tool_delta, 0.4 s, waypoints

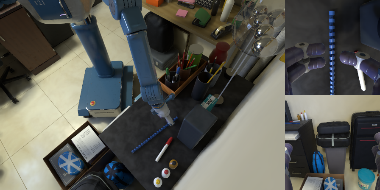R -987 654 372, 77 6 -63, -63 1 -77, 126, tips 0 -75 146, 12 74 147, -12 74 147. L 58 766 302, 27 96 -9, 53 -23 -81, 20, tips 0 19 130, 12 -18 131, -12 -18 131. Camera 831, -6 87 50, 100 7 0

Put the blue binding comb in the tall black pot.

R500499500 L479500529496481494500t500501500i500500500m500500500
